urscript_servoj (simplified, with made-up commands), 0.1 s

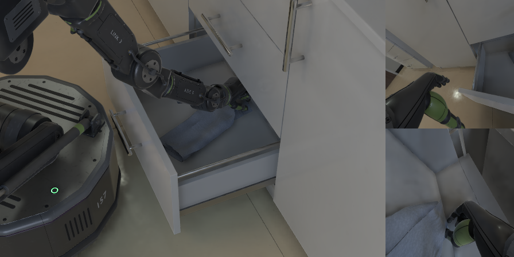R joints 17 14 13 24 -10 15 -11, 480 -447 120, 30 -41 -86, 95 8 29, 4, tips 13 36 123, 16 67 126, 6 43 72, -10 41 62, -22 40 57. L joints 15 3 -57 113 -17 -98 53, 358 -34 394, 0 0 -100, -100 0 0, 96, tips 15 12 123, 21 -106 124, 4 -106 125, -13 -107 122, -28 -104 102. Torso joints 15. Camera -762 -859 1420, 62 29 -73, 41 -91 -2
right: servoj([0.3046, 0.2428, 0.2310, 0.4145, -0.1812, 0.2642, -0.1833])
right: rq_move(245)
right: set_thumb([0.013, 0.036, 0.123])
right: set_index([0.016, 0.067, 0.126])
right: set_middle([0.006, 0.043, 0.072])
right: set_ring([-0.010, 0.041, 0.062])
right: set_little([-0.022, 0.040, 0.057])
left: servoj([0.2544, 0.0524, -0.9999, 1.9794, -0.3035, -1.7111, 0.9259])
left: rq_move(0)
left: set_thumb([0.015, 0.012, 0.123])
left: set_index([0.021, -0.106, 0.124])
left: set_middle([0.004, -0.106, 0.125])
left: set_ring([-0.013, -0.107, 0.122])
left: set_little([-0.028, -0.104, 0.102])
set_torso([0.015])

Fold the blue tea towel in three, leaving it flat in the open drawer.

right: servoj([0.3063, 0.2438, 0.2310, 0.4062, -0.1810, 0.2661, -0.1828])
right: rq_move(191)
right: set_thumb([0.016, 0.016, 0.124])
right: set_index([0.015, 0.070, 0.126])
right: set_middle([0.006, 0.043, 0.074])
right: set_ring([-0.010, 0.041, 0.064])
right: set_little([-0.022, 0.040, 0.058])
